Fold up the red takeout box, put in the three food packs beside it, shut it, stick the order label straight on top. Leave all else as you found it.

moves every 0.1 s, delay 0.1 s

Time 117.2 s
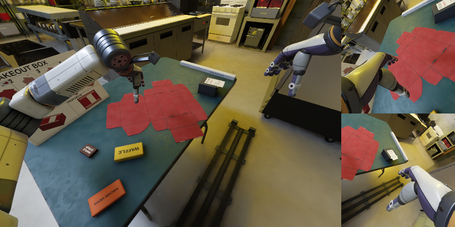C543 R582548339500600500500500600096t515488623i521606624m504606625r487607622l472604602e635546269 L467575363500600500500500400096t515512623i521394624m504394625r487393622l472396602e398559306 E501544

hold
R500499500 L500499500
R500495500e500495500 L500495500e500495500
R500489500e500489500 L500489500e500489500
R500483500e500483500 L500483500e500483500
R500479500e500479500 L500479500e500479500
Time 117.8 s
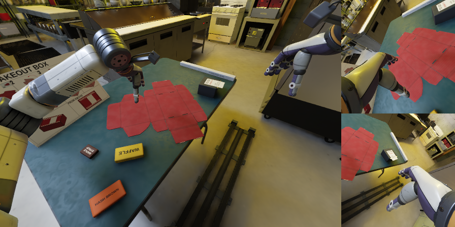C543 R582548339500600500500500600096t515488623i521606624m504606625r487607622l472604602e635546269 L467574363500600500500500400096t515512623i521394624m504394625r487393622l472396602e398559306 E501544

R500474500e499476501 L500474500e501476500
R500471500e499474502 L500471500e501473501
R500473500e499476502 L500473500e501475501
R500478500e500478501 L500478500e500478500
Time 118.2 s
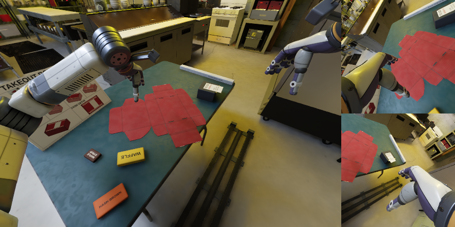C543 R582547339500600500500500600096t515488623i521606624m504606625r487607622l472604602e634546269 L467573363500600500500500400096t515512623i521394624m504394625r487393622l472396602e398559306 E501544

R500477500e500477500 L500477500e500477500
R500477500e500477499 L500477500e500477499
R500476500e500476500 L500476500e500476500
R500476500e500476500 L500476500e500476500
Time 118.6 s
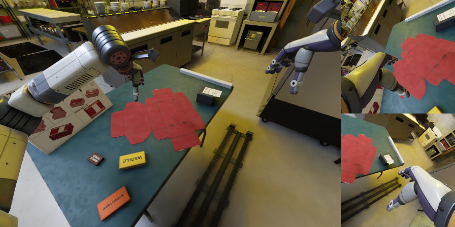C543 R582546339500600500500500600096t515488623i521606624m504606625r487607622l472604602e634545269 L467573363500600500500500400096t515512623i521394624m504394625r487393622l472396602e398558306 E501544

R500477500e500476500 L500477500e500476500
R500476500e500476500 L500477500e500476500
R500478500e500477499 L500478500e500477499
R500475500e500475500 L500474500e500475500
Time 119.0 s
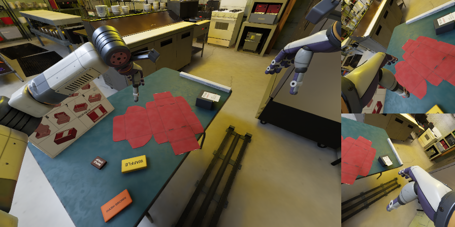C543 R582546339500600500500500600096t515488623i521606624m504606625r487607622l472604602e634546269 L467573363500600500500500400096t515512623i521394624m504394625r487393622l472396602e398559306 E501544

R500475500e500475500 L500474500e500475500
R500474500e500475500 L500474500e500475500
R500476500e500476500 L500477500e500476500
R500477500e500476499 L500477500e499477499
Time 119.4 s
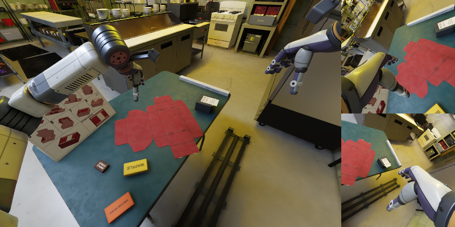C543 R582546339500600500500500600096t515488623i521606624m504606625r487607622l472604602e634545270 L467573363500600500500500400096t515512623i521394624m504394625r487393622l472396602e398558306 E501544

R500478500e500477499 L500478500e500477499
R500476500e500476500 L500476500e500476500
R500475500e500476500 L500475500e500475500
R500477500e500477500 L500477500e500477500
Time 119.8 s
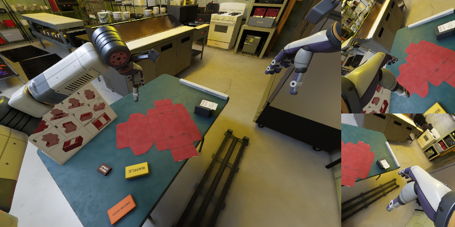C543 R582547339500600500500500600096t515488623i521606624m504606625r487607622l472604602e634546269 L467573363500600500500500400096t515512623i521394624m504394625r487393622l472396602e398559306 E501544

R500479500e500479500 L500479500e500479500
R500482500e501480499 L500482500e500481500
R500486500e502482497 L500486500e499483499
R500492500e501488498 L500492500
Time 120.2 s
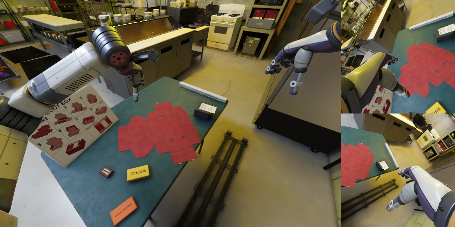C543 R582548339500600500500500600096t515488623i521606624m504606625r487607622l472604602e635546269 L467574363500600500500500400096t515512623i521394624m504394625r487393622l472396602e398559306 E501544

hold
hold
hold
hold
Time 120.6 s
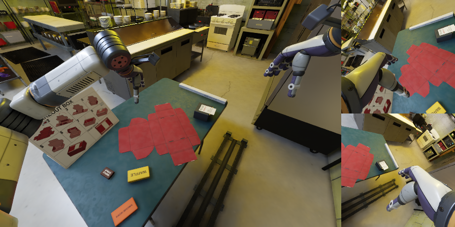C543 R582549339500600500500500600096t515488623i521606624m504606625r487607622l472604602e635546269 L467575363500600500500500400096t515512623i521394624m504394625r487393622l472396602e398559306 E501544

hold
hold
B502498503
B506495508
B512492515
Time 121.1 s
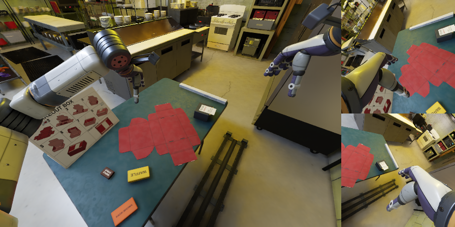C543 R582548339500600500500500600096t515488623i521606624m504606625r487607622l472604602e635546269 L467575364500600500500500400096t515512623i521394624m504394625r487393622l472396602e398559306 E501544

L501501502 B517488521
B521483528
B526479533
B530475539
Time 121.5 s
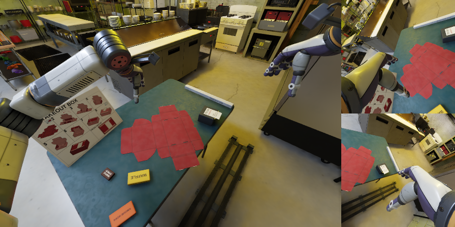C543 R582548339500600500500500600096t515488623i521606624m504606625r487607622l472604602e635546266 L467575363500600500500500400096t515512623i521394624m504394625r487393622l472396602e398559306 E501544

B534470544
B537466548
B540461553
B541455557
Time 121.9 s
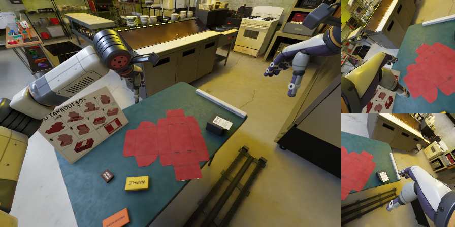C543 R582548339500600500500500600096t515488623i521606624m504606625r487607622l472604602e634546265 L467575363500600500500500400096t515512623i521394624m504394625r487393622l472396602e397559306 E501544

B543450561
B543446563
B542442565
B541439567
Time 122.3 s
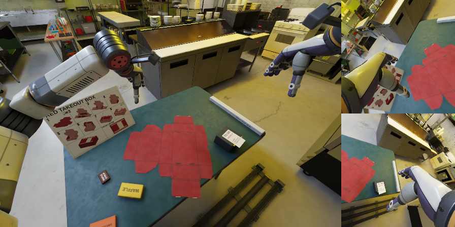C543 R582549339500600500500500600096t515488623i521606624m504606625r487607622l472604602e633546264 L467575363500600500500500400096t515512623i521394624m504394625r487393622l472396602e396559306 E501544

B539435568
B535432569
B532430569
B529430568
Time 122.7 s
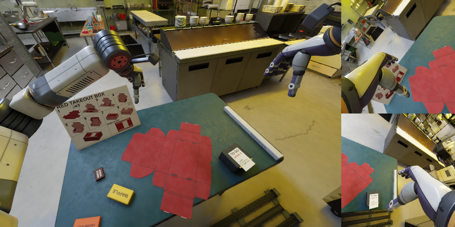C543 R582549339500600500500500600096t515488623i521606624m504606625r487607622l472604602e635546269 L467575363500600500500500400096t515512623i521394624m504394625r487393622l472396602e398559305 E501544

B525430567
B521430566
B516434562
B512436560
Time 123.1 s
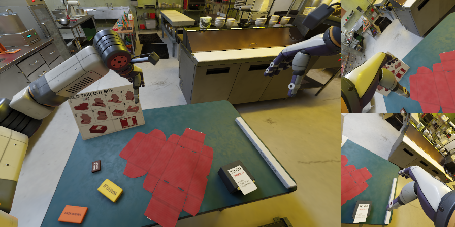C543 R582549339500600500500500600096t515488623i521606624m504606625r487607622l472604602e632546265 L467575363500600500500500400096t515512623i521394624m504394625r487393622l472396602e396559307 E501544

B509440557
B506445553
B503451548
B501456543
